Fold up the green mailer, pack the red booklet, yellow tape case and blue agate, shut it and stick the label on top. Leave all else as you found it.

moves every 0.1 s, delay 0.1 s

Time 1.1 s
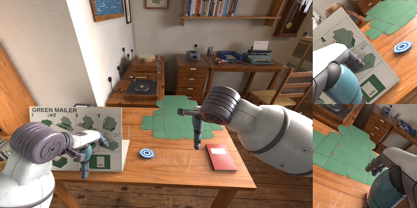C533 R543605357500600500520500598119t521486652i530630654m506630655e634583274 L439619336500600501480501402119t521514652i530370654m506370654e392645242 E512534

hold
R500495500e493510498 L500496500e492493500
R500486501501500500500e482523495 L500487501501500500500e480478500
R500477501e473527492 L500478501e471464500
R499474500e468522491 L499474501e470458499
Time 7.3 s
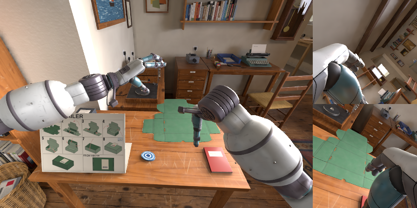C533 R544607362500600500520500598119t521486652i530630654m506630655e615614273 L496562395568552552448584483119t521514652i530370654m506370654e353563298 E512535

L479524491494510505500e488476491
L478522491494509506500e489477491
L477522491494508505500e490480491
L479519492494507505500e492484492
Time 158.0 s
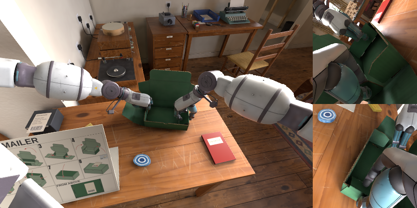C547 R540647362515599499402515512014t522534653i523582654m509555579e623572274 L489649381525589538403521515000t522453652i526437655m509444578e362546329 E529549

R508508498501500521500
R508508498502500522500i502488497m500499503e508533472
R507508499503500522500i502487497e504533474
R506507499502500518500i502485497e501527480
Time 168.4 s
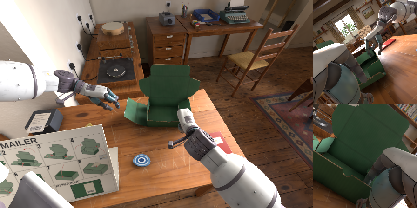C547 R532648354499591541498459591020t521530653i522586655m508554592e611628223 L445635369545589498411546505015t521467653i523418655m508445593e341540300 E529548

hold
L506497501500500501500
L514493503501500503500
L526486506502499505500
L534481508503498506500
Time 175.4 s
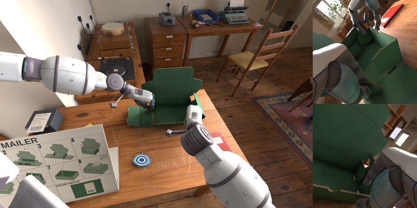C547 R544644355512591539528459587020t521530653i522587655m508554592e602634224 L491649381523595520403522507000t520450652i525434654m509444579e366545333 E529548

R500505500i500501500
R500504500
R500502501
hold
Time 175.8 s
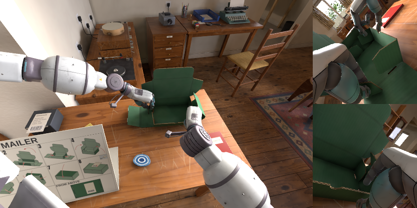C547 R544645355513591539528459587020t521530653i522587655m508554592e602634224 L491649381523595520403522507000t520450652i525434654m509444579e366545333 E529548

Ri500499500
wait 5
R498502500499493500500t500504500i500496500 Lt504488496i502513495
R497505499498486500500t500505500i500495500 Lt501500500i500501500
R497506498498482500500t500505500i500495500e531481494 Lt500501500i500499500
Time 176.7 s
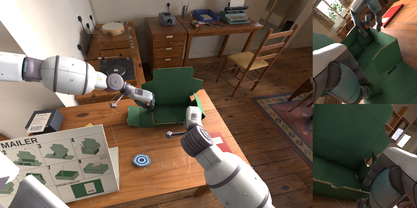C547 R543646355510592539520460589016t521533653i523584655m508554592e605632223 L491649380523595520403522507000t520451652i525433655m509444579e366545333 E529548

R497507498498481501500t501505500i501495500
R497506499498480501500i501495500 Lt500501500i500500499
R497506498498481501500t500504500i500495500
R498503498499488501500t500504500i500495500 Lt501505500i500495500m500500501
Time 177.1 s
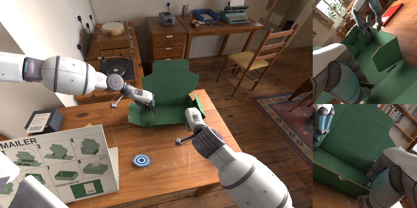C547 R541648354500593538496463593008t522538653i524578655m508554592e617624221 L491650380523595520403522507000t520453652i525432654m509444579e366545333 E529549

Rt500504500i501495500 L499498500t502511500i499489500m500499505
Rt500505500i501495500 L498490500t501514501i498486500m500502510
Rt500505500i501495500 L497479500t501513501i498487500m500501508
Rt499505500i500495500 L497467500t500512501i498489501m500502508
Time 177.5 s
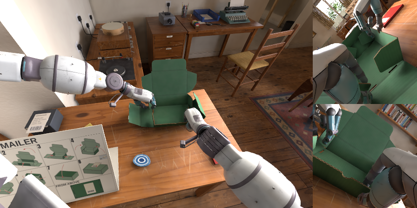C547 R541648353498593537493463593000t522543653i525572655m508554592e618622221 L490646380523595520403522507014t521467653i523417654m509446588e364544331 E529549

Rt499505500i500495500 L496459499t500509500i499491500
Rt500505500i501495500 L493456497m500500503
Rt500505500 L488459495499500500500
R497500499t501509497i502490496m500500499 L473471495495502499500
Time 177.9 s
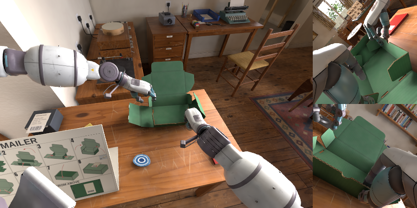C547 R541648354497593537493463592000t521547654i525568656m508554592e618622221 L487629379523595520403522507027t521475653i522409654m509446592e358539325 E529548

R493499498500501500500t502519492i503480491m501500496 L457483497491503497500
R486499496500503500500t504527488i505472487 L448490497489504496500
R481499494500505500500m500500496 L447492497489505495500
R478500492500506500500m500500496 L447498497490505494500
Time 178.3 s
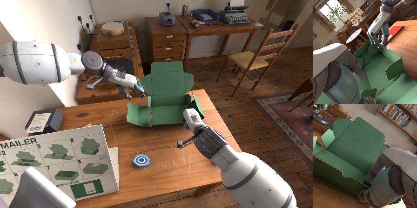C547 R536648352498593537496463593000t521549653i525566655m509554588e614626221 L469623377528596507404527509027t521475653i522408654m509446593e348539313 E529549

R477500492500506500500m500500496e478515504 L449505499491504493500
R476501492500506500500m500500496e478515505 L454515502493502493500
R476500493500506499500 L461522503496501493500
R477502493500505499500m500500496 L468526503498501494500
